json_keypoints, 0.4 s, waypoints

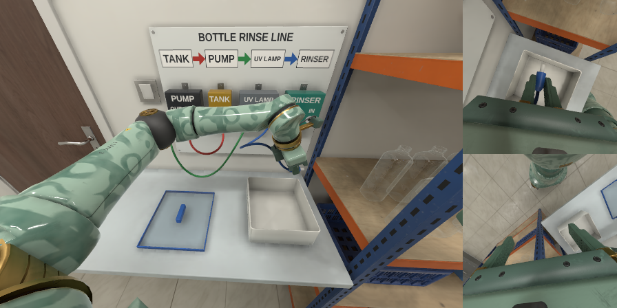R 309 -161 1274, 0 0 -100, 0 100 0, 110. L 574 54 1076, 38 -24 -89, -80 -58 -19, 17. Base. Head 29 34. Camera 145 42 1390, 72 40 -57, 48 -88 0
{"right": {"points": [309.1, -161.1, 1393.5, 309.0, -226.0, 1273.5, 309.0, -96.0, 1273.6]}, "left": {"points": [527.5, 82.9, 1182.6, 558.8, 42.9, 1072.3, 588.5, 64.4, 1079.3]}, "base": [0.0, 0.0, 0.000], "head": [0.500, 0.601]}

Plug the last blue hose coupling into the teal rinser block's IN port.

{"right": {"points": [309.2, -160.9, 1393.5, 309.1, -225.8, 1273.5, 309.0, -95.8, 1273.6]}, "left": {"points": [561.9, 57.8, 1202.5, 617.1, 18.5, 1103.0, 626.3, 36.8, 1102.9]}, "head": [0.497, 0.601]}
